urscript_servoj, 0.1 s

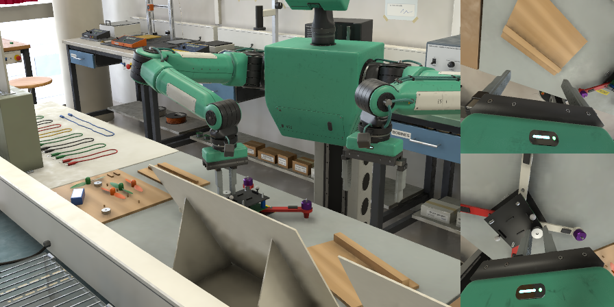R joints 101 20 -105 99 -81 78 -158, 557 -23 79, 0 0 -100, 81 -59 0, 23. L joints 105 63 -97 102 98 -95 -143, 564 384 171, 0 0 -100, -3 -100 0, 110. Torso joints 593. Base. Camera 1688 825 680, -76 -56 -33, -58 81 -4
servoj([1.7714, 0.3556, -1.8308, 1.7244, -1.4158, 1.3547, -2.7580]) # right
rq_move(201) # right
servoj([1.8379, 1.1041, -1.6847, 1.7869, 1.7084, -1.6666, -2.4938]) # left
rq_move(0) # left
set_torso([0.593])
set_base([0.000, 0.000, 0.0000])

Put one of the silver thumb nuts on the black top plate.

servoj([1.7924, 0.3491, -1.8589, 1.7250, -1.3973, 1.3332, -2.3419]) # right
rq_move(215) # right
